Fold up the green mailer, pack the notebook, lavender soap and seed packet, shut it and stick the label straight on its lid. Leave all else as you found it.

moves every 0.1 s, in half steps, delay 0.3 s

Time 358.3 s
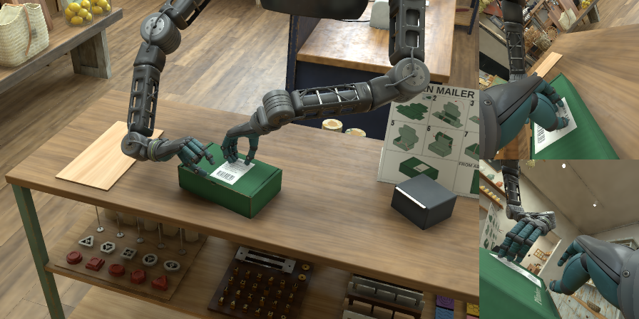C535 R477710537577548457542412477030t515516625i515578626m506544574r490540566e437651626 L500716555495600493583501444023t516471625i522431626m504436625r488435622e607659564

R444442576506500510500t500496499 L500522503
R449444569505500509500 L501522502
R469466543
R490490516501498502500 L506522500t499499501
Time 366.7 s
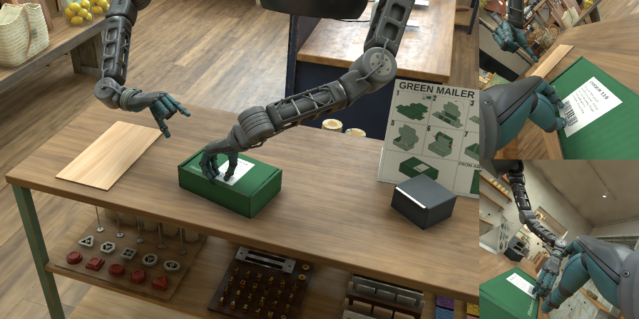C535 R458691559569562462554421470070t515488623i515601625m506544574r490540566e416629653 L487717537495600495582501443020t514471624i521436625m504436625r488435622e585652563

Lt502502501i500493502
hold
hold
hold
Lt502502501
hold
Lt503502501i499492502
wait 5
Li500493501
Lt503503500
hold
L504504505t504513501i500484501m500491500r500491500
L504478505t504527500i500471499m500479500r500479500
L508452501t502540498i500458496m500472501r500469500e525486480
L526440490t498532497i500468495m500467500r500468500
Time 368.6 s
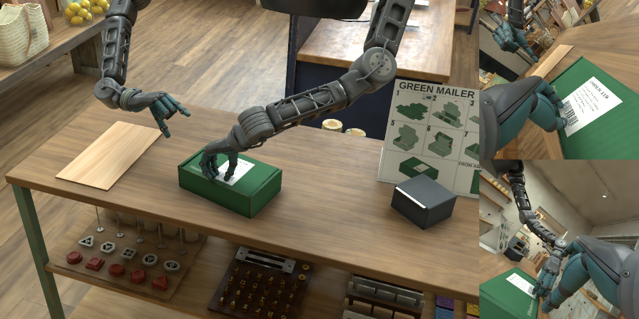C535 R458691559569562462554421470070t515488623i515601625m506544574r490540566e416629653 L487717537495600495582501443021t515471624i521435625m504436625r488435622e585652563

L551444482t497518497i500485498m500476499r500478499
L572452479t497505499i500500501r500489499
L584454474m500496499
L590456472
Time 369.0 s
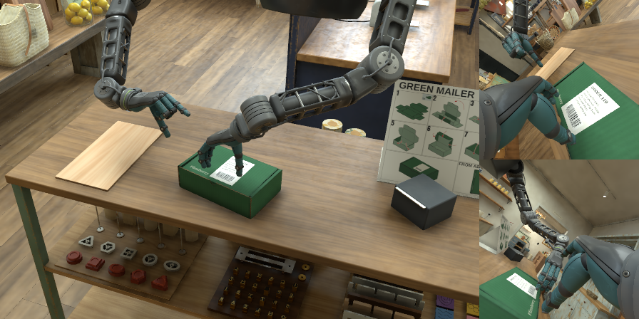C535 R457691559569562462554421470070t515488623i515601625m506544574r490540566e416628653 L490709537496600494582500443092t518508624i521394623m504407626r487404622e590650559

L590454472
L590456472e579482490
L588456470e576478492
R500500500 L588456470
